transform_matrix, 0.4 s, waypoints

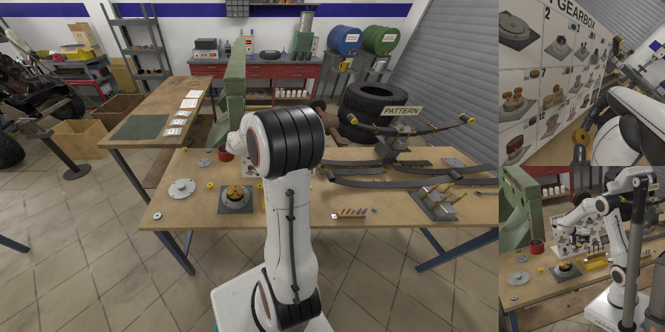R 546 -227 87, -2 -10 -99, 0 -99 10, 13, tips 24 42 154, 25 89 156, 9 64 89, -15 61 79, -31 60 72. Base. Camera 16 121 720, 66 -31 -69, -42 -91 0
matrix: 1.000 -0.002 -0.015 0.546 -0.004 -0.995 -0.101 -0.227 -0.015 0.101 -0.995 0.087; gripper: 0.013; thumb: 0.024 0.042 0.154; index: 0.025 0.089 0.156; middle: 0.009 0.064 0.089; ring: -0.015 0.061 0.079; little: -0.031 0.060 0.072
base: 0.000 0.000 0.000

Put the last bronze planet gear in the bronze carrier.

matrix: 0.958 -0.288 -0.015 0.544 -0.288 -0.957 -0.025 -0.095 -0.007 0.028 -1.000 0.097; gripper: 0.000; thumb: 0.026 0.058 0.148; index: 0.028 0.073 0.148; ring: -0.014 0.062 0.079; little: -0.030 0.059 0.072
